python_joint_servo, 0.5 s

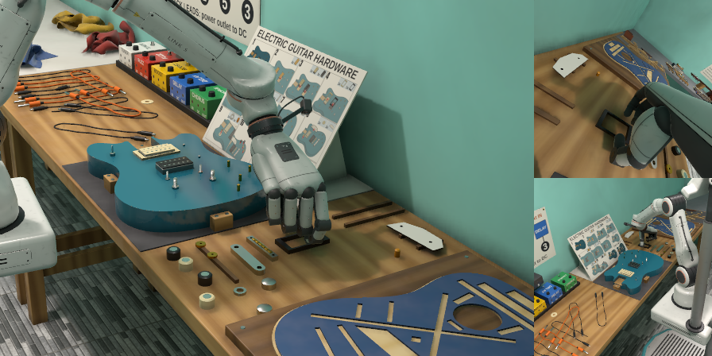R joints 24 22 104 -65 52 82, 573 -352 816, 1 -3 -100, 9 -100 3, 28, tips 24 32 155, 23 101 156, 9 62 105, -14 57 93, -31 55 85. Torso joints 381. Base. Camera -66 -1515 1520, 40 82 -41, 90 -43 2
arm.servo_j([0.419, 0.381, 1.824, -1.131, 0.909, 1.430])
arm.gripper.move(0.028)
arm.move_thumb(0.024, 0.032, 0.155)
arm.move_index(0.023, 0.101, 0.156)
arm.move_middle(0.009, 0.062, 0.105)
arm.move_ring(-0.014, 0.057, 0.093)
arm.move_little(-0.031, 0.055, 0.085)
torso.move(0.381)
base.move(0.000, 0.000, 0.000)

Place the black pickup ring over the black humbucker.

arm.servo_j([0.415, 0.384, 1.825, -1.134, 0.908, 1.438])
arm.move_index(0.023, 0.101, 0.157)
arm.move_middle(0.009, 0.062, 0.106)
arm.move_little(-0.030, 0.055, 0.085)
